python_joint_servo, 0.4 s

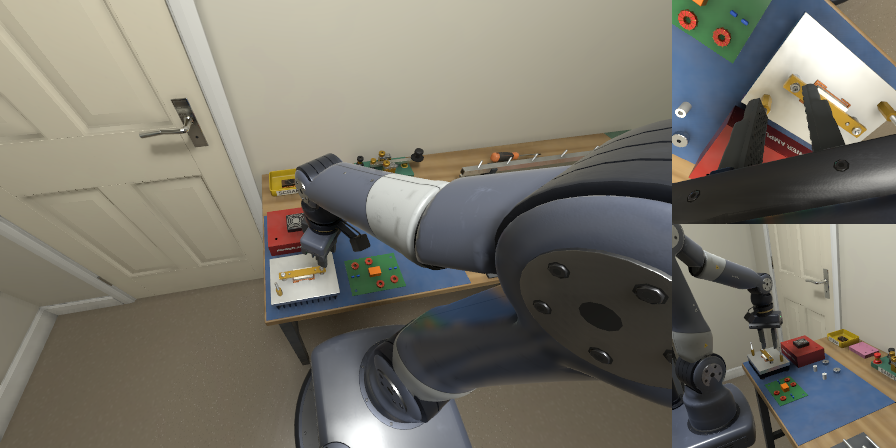R joints -24 3 115 0 62 -30, 308 111 121, 1 0 -100, -81 58 -1, 32. Torso joints 408. Base. Camera 13 141 624, 60 -10 -80, -17 -99 0
arm.servo_j([-0.423, 0.044, 2.006, -0.006, 1.087, -0.525])
arm.gripper.move(0.032)
torso.move(0.408)
base.move(0.000, 0.000, 0.000)

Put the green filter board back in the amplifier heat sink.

arm.servo_j([-0.143, 0.058, 2.136, -0.005, 0.945, -0.263])
arm.gripper.move(0.044)
